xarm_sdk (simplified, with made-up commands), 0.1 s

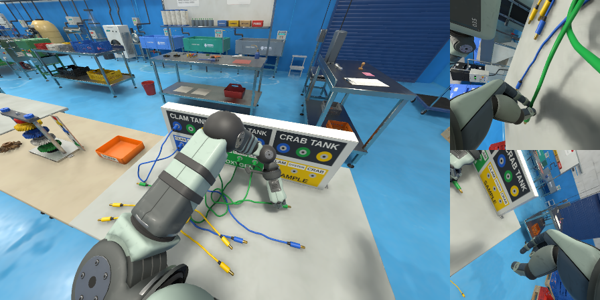R 476 -272 1077, 8 -19 -98, 91 42 -1, 11, tips 13 22 104, 13 56 105, 5 36 62, -8 34 55. L 474 50 836, 19 -33 -93, 83 55 -3, 0, tips 12 -31 104, 14 -45 106, 6 -36 53, -9 -35 48. Base. Head 35 41. Camera 124 47 1369, 61 43 -66, 57 -82 0
right.set_servo_cartesian([476.1, -272.5, 1077.3, -179.6, 11.7, 115.1])
right.set_gripper_position(118)
right.move_thumb(12.9, 22.4, 104.2)
right.move_index(12.9, 56.1, 105.2)
right.move_middle(5.2, 36.4, 62.3)
right.move_ring(-8.4, 33.9, 55.3)
left.set_servo_cartesian([473.6, 49.7, 835.6, -178.3, 22.2, 124.1])
left.set_gripper_position(0)
left.move_thumb(12.0, -31.0, 104.5)
left.move_index(13.7, -45.5, 106.1)
left.move_middle(5.6, -36.3, 53.5)
left.move_ring(-8.5, -35.0, 48.4)
base.move(0.0, 0.0, 0.0)
head.move(34.9, 41.4)

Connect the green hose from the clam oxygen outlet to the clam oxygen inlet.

right.set_servo_cartesian([475.8, -272.3, 1077.5, -179.6, 11.8, 115.1])
right.set_gripper_position(120)
right.move_thumb(12.8, 21.7, 103.7)
right.move_index(12.9, 56.8, 105.0)
right.move_middle(5.1, 36.5, 62.8)
right.move_ring(-8.4, 33.9, 55.4)
left.set_servo_cartesian([476.1, 58.0, 869.6, -178.2, 27.6, 127.1])
left.move_thumb(15.2, -54.7, 94.4)
left.move_index(18.6, -20.3, 94.0)
left.move_middle(5.6, -37.4, 52.7)
left.move_ring(-8.5, -35.8, 46.9)
base.move(0.0, -0.1, 0.0)
